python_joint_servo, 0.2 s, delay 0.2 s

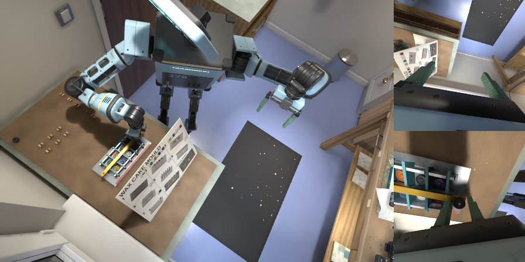R joints 74 52 -59 128 -107 103 166, 376 -231 923, 0 0 -100, -99 13 0, 36. L joints 126 62 -54 108 -72 116 -156, 402 325 1279, 29 -17 -94, 51 86 0, 110. Torso joints 453. Base. Camera 799 -103 1974, -40 16 -90, -1 98 18
right.servo_j([1.292, 0.911, -1.031, 2.236, -1.866, 1.805, 2.891])
right.gripper.move(0.036)
left.servo_j([2.204, 1.081, -0.936, 1.893, -1.249, 2.017, -2.722])
left.gripper.move(0.110)
torso.move(0.453)
base.move(0.000, 0.000, 0.000)

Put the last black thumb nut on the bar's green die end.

right.servo_j([1.325, 0.999, -0.974, 2.252, -1.790, 1.831, 2.792])
right.gripper.move(0.046)
left.servo_j([2.205, 1.079, -0.937, 1.894, -1.248, 2.018, -2.720])
